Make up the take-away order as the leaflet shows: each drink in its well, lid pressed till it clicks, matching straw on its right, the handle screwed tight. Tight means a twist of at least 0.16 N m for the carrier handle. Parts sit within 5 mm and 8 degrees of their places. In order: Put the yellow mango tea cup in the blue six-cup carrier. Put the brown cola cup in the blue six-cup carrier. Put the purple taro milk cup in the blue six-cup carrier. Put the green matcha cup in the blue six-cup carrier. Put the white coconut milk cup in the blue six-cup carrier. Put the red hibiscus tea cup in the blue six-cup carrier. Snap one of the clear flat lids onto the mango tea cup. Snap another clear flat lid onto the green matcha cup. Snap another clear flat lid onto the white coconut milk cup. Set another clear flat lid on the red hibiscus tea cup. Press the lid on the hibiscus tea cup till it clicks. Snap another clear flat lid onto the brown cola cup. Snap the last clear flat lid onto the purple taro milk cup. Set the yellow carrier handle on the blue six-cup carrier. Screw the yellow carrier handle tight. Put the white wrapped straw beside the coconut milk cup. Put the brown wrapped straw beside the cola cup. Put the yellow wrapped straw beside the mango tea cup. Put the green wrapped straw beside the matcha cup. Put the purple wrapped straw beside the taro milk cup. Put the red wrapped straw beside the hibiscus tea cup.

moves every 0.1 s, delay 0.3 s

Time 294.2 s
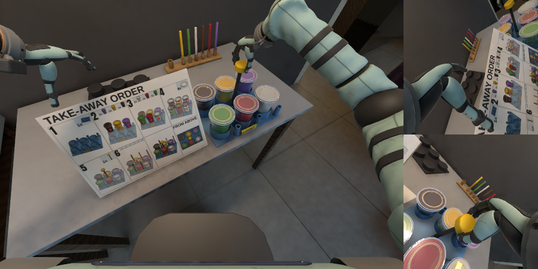C556 R536587379500600500451500587040t513510605i520563605m505563605e593563304 L428567327500600500476500403081t513524595i518398596m503397597e372529251 E500552

R502495499
R501495498
hold
hold
Rt499512499m500494498
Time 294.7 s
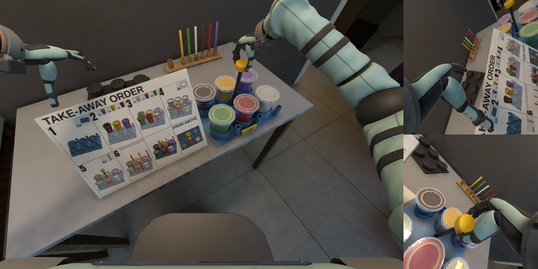C556 R536586378500600500451500587041t513510605i520563605m505563605e593562304 L428567327500600500476500403081t513524595i518398596m503397597e372529250 E500552

hold
R501499499
R502500499
R502501499
R501501499
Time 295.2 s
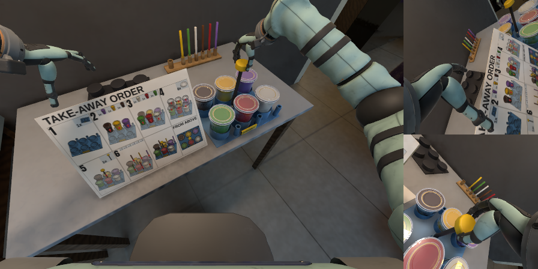C556 R536585378500600500451500587041t512510605i520563605m505563605e593562304 L428567327500600500476500403081t513524595i518398596m503397597e372529250 E500552

R500501499
R500502499
R501502499
R501502499
hold
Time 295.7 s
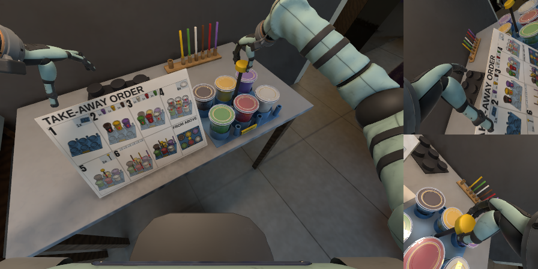C556 R536587379500600500451500587041t512510605i520563605m505563605e593563304 L428567327500600500476500403081t513524595i518398596m503397597e372529250 E500552

hold
hold
hold
R502499499500510500500
R501500499500529500500
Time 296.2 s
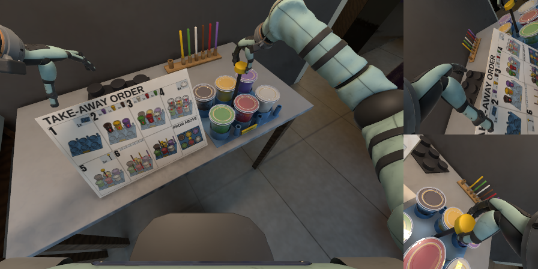C556 R536588379500600500451500587040t513510605i521563605m505563605e593564304 L429567327500600500476500403081t513524595i518398596m503397597e372529250 E500552

R501500499500542500500
R501500499500546500500t501512499
R501500499500546500500
R501501499500546500500
R502500498500546500500
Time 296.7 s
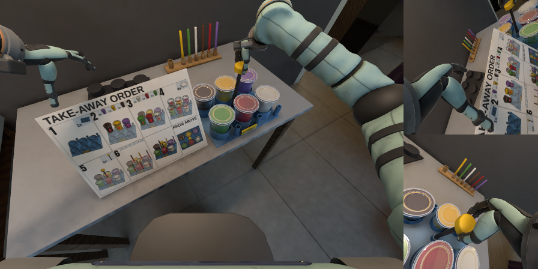C556 R536588379500600499504501600040t512510605i521563605m505563605e589560306 L428567327500600500476500403081t513524595i518398596m503397597e372529250 E500552

R502500498500546499500
R501501498500546499500
R501500497500546500500
R501500497500536500500t503512499
R501500498500517499500
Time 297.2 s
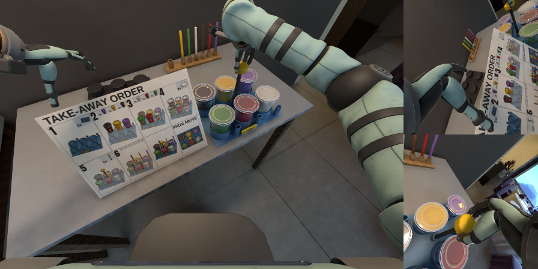C556 R537588379499600500579500561040t512510605i521563605m505563605e572554312 L429567327500600500476500403081t513524595i518398596m503397597e372529250 E500552

hold
hold
hold
R501500498500499500500t501506500i499497500m500497500
R500500498500497500500t499500500i500499500m500500501e503497500
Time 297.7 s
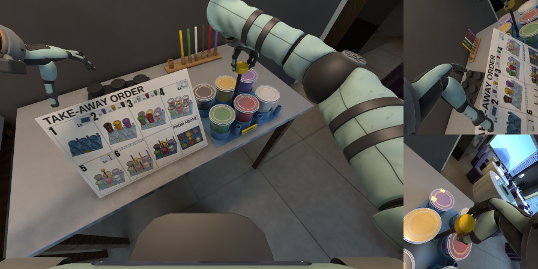C556 R537588378500600500595500533040t513510605i521563605m505563605e562551313 L429567327500600500476500403081t513524595i518398596m503397597e372529250 E500552

R501500499500495501500t500499500i500501500m500501500e504496501
R501500498499492501500t500498500i500502500m500502500
R500500498499478500500t500498500i500502500m500502499
R499500498499463501500t500498500i500503500m500503500
R499499498500454501500t500499500
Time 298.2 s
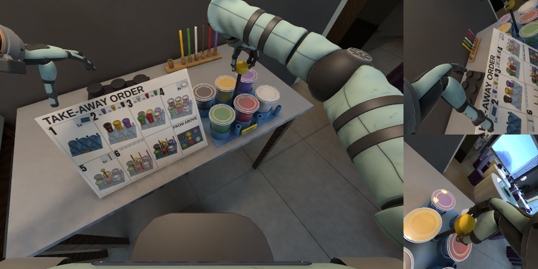C556 R537588379500600501593500538043t513508605i521564605m505564605e564550313 L429567327500600500476500403081t513524595i518398596m503397597e372529250 E500552

R500498498500449501500t500501500m500501500
R500498499500447501500
R500499499500447501500
R500499499500447501500
R500498499500447501500
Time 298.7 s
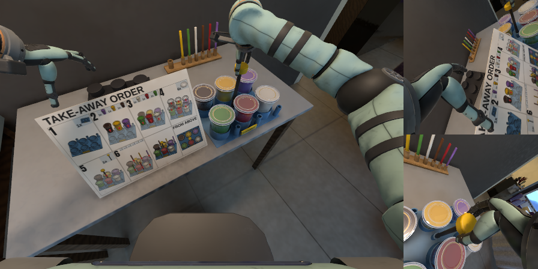C556 R536589378500600499539501592048t513507605i521567605m505568605e581556309 L429567327500600500476500403081t513524595i518398596m503397597e372529250 E500552

R500498499500447502500
R501499499500447502500i500501500m500501500
R501499499500447501500i500502500m500502500
R500498499500447501500t500501500
R499498498500448501500
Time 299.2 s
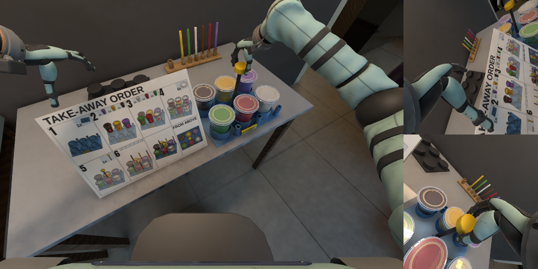C556 R536589378501600499443501582047t513507605i521567605m505568605e593563304 L428567327500600500476500403081t513524595i518398596m503397597e372529250 E500552

R499499498500452501500i499501500
R499499498501469500500
R500498497501488499500
R501498497500498499500t499502500
hold
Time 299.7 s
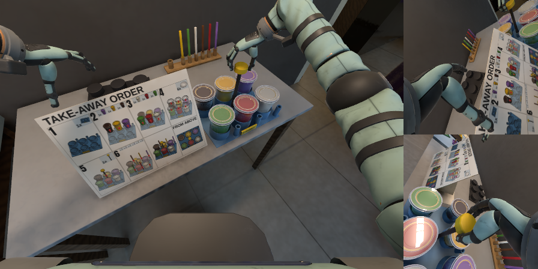C556 R535589378499600499400499504049t513508605i520569605m505569605e577558310 L428567327500600500476500403081t513524595i518398596m503397597e372529250 E500552

Rt499500500i500498500m500498500
Ri500495500m500495500
hold
R501498498i500495500m500495500
Ri500495500m500495500
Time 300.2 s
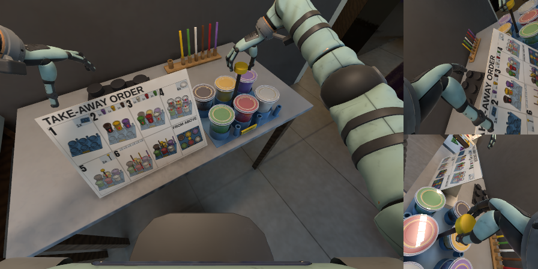C556 R535589378499600500400499499048t513507605i520568605m505568605e573556311 L428567327500600500476500403081t513524595i518398596m503397597e372529250 E500552

hold
R501499498500502500500i500498500m500501500
R502499499500519500500t500505500m500499500
R502499499500539500500t500511499i500497499m500496499
R502499498500550500500t501515499i499494499m500493498
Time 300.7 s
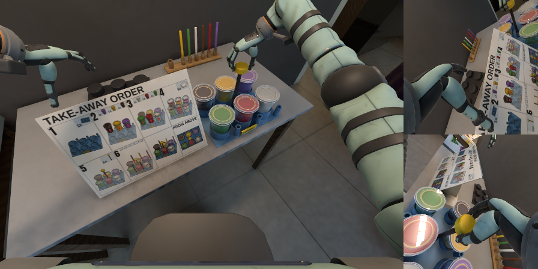C556 R535589378500600500400500499043t513506605i520562605m505563605e574556311 L428567327500600500476500403081t513524595i518398596m503397597e372529250 E500552

R502499498500553501500
R501499499501553501500t503514499i499491499m500491498e522502490
R501499499500553501500
R501499498500553501500
R501499498500553500500
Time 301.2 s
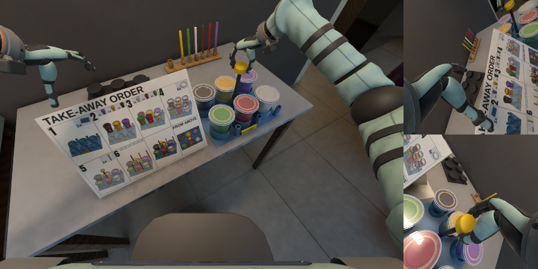C556 R535589378501600499436501577040t512510605i520563605m505563605e593563304 L428567327500600500476500403081t513524595i518398596m503397597e371529250 E500552

R501499498500554500500
R501499497500554499500
R501499497500553499500
R500499497500553499500
R500499497500554499500
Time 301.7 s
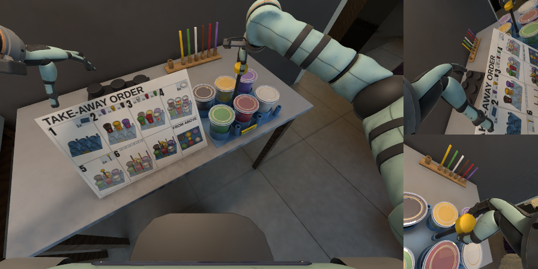C556 R536589378499600499522501598040t512510605i520563606m505563605e589558306 L428567327500600500476500403081t513524595i518398596m503397597e372529250 E500552

R500499497500552499500
R500498497500535499500
R499498497500514499500
hold
hold
